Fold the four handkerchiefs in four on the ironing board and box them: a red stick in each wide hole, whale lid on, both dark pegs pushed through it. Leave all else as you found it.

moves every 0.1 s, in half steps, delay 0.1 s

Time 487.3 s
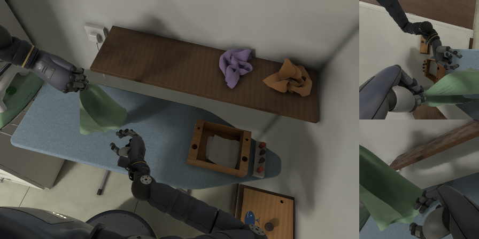C562 R461694332422547541547500589026t515526624i524567625m506567625r490541566l479539560e557667253 L443645354543579544429500570000t518455624i521446627m505460621r490457556l478458551e338636331

R479490518e488506530
R477492517
R477496517
R474500516
R474502516
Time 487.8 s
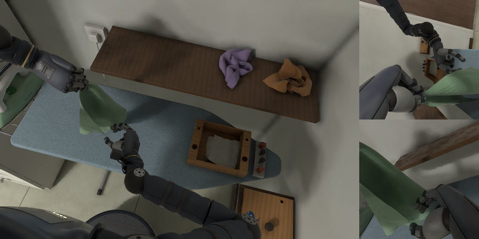C562 R455692337422547541547500588026t515526624i524567625m506567625r490541566l479539560e552670260 L443645354543579544429500570000t518455624i521446627m505460621r490457556l478458551e338636331

R476508515
R477512513
R481512507
R489510504
hold
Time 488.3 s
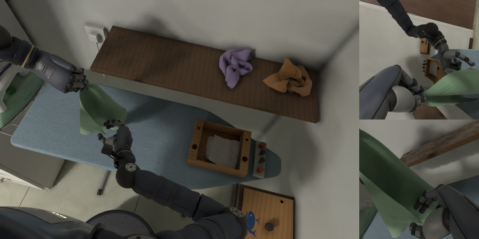C562 R449694341422547541547500588026t515526624i524567625m506567625r490541566l479539560e547674264 L443645354543579544429500570000t518455624i521446627m505460621r490457556l478458551e338636331

hold
hold
R500500500t500503500i500496500m500496500
hold
Rt500503500m500496500
Rt500503500i500496500m500496500
